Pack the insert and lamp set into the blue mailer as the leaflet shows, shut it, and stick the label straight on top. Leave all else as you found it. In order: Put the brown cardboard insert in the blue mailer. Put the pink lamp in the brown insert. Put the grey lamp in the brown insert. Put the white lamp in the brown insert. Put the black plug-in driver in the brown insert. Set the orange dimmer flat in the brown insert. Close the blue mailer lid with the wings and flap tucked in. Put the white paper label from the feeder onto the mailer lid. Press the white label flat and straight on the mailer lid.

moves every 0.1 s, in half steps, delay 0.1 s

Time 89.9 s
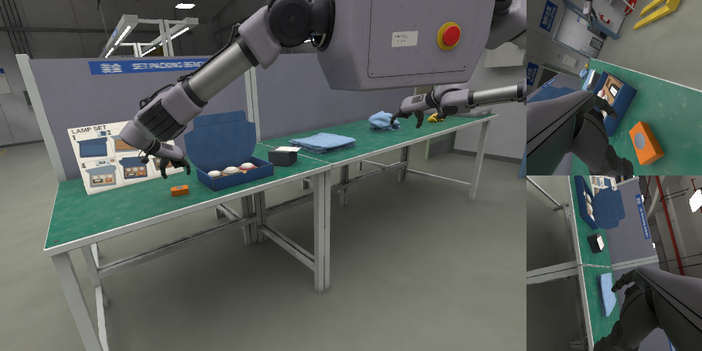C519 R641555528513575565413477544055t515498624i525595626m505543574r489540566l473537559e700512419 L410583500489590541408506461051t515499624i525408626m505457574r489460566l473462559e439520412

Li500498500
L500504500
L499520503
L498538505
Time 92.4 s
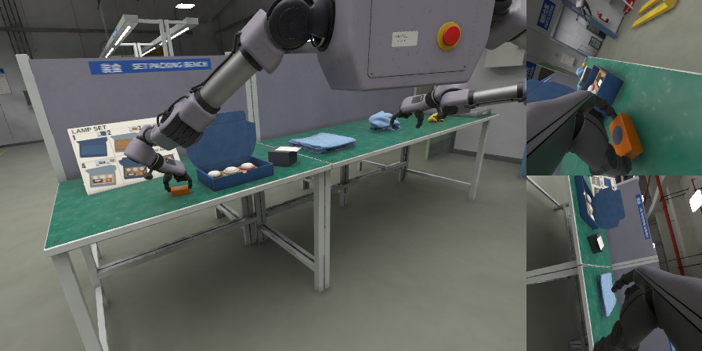C519 R641555528513575565413477544055t515498624i525595626m505543574r489540566l473537559e700512419 L409598502489591541408506461039t514491624i524415626m505456571r489460563l473462556e445527424

Lm500500497r500500497l500500498
L500496500t502486499m500500497l500500498
L500480500m500500497r500500497l500500498
L501464502501502502500
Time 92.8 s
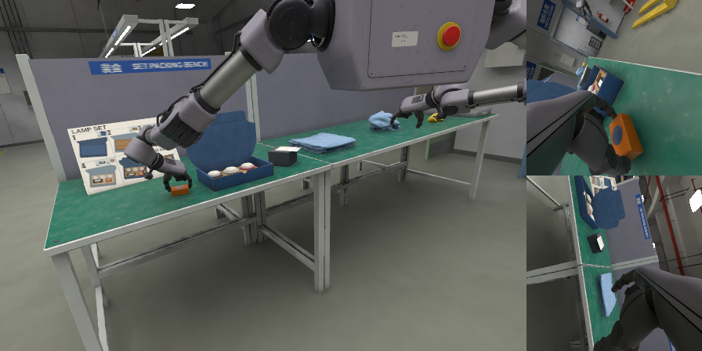C519 R641555528513575565413477544055t515498624i525595626m505543574r489540566l473537559e700512419 L409595502488591541408506461039t514490624i524415626m505456567r489460559l473462554e445527423

L510450511503508505500m500500497r500499497l500499498
L524446522503514512500
L544442532502520519500m500500497l500499498
L561438540502526523500m500499498r500499499
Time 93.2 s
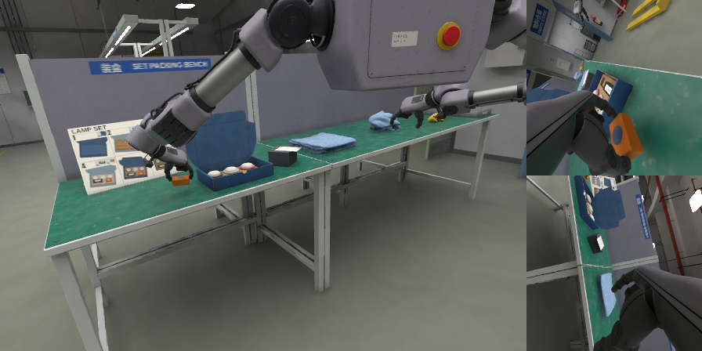C519 R641555528513575565413477544055t515498624i525595626m505543574r489540566l473537559e700512419 L414585507485589543404498470039t514490624i524415626m505456564r488459557l473461552e443525417

L574442540503522525500
L584446542505516524500m500499499r500499499l500499499
L591456544505506520500
L593466547507494514500
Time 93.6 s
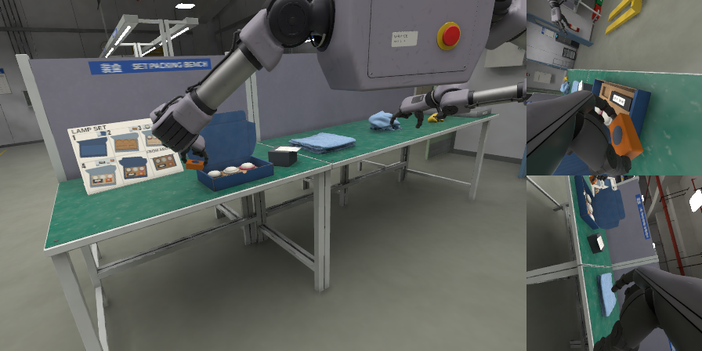C519 R641555528513575565413478544055t515498624i525595626m505543574r489540566l473537559e700512419 L431573515475584548404482481040t514490624i524415626m505455563r488458556l472460551e446529415

L593478553510478507500
L594490555510466498500
L594504555507460488500
L594516555504458480500
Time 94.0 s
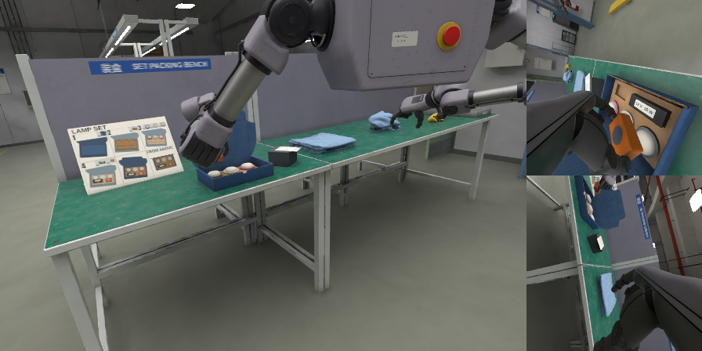C519 R641555528514575565413478544055t515498624i525595626m505543574r489540566l473537559e700513419 L450571526465582546410484460040t514490624i524415626m505455563r488458556l472460551e462544421

L594526549502464477500
L594530540500472476500
L590528533498482477500
L586524528498488477500
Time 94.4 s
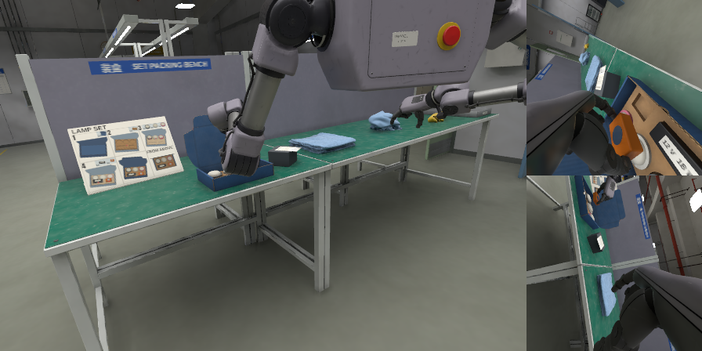C519 R641555528514575565413478544055t515498624i525595626m505543574r489540566l473537559e700513419 L473577536473588538419500441040t514490624i524415626m505455563r488458556l472460551e484553430

L569518521499494483500
L550512512499498489500
L527506505499500494500
hold
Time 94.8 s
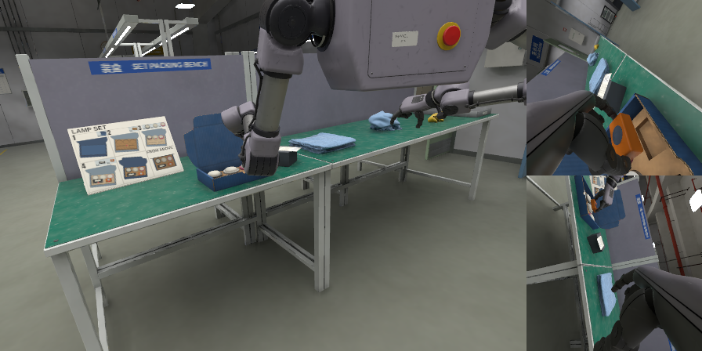C519 R641555528513575565413478544055t515498624i525595626m505543574r489540566l473537559e700513419 L482580538479591536421506439040t514490624i524415626m505455563r488458556l472460551e494555433

hold
hold
L497504504488500499500
L497512508477500498500
